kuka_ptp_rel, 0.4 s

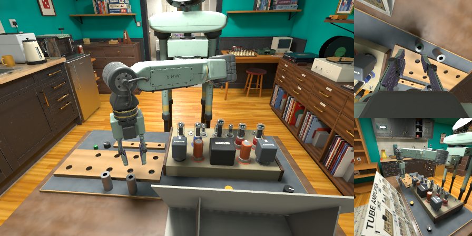R joints -25 108 88 81 71 95 103, 771 -167 140, -1 0 -100, 34 -94 -1, 40. Torso joints 615. Base. Camera 1203 -13 514, -88 -4 -48, -4 100 -2

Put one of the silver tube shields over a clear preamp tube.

PTP_REL {A1 2.73, A2 -2.57, A3 2.44, A4 -2.46, A5 2.28, A6 -2.00, A7 0.45}
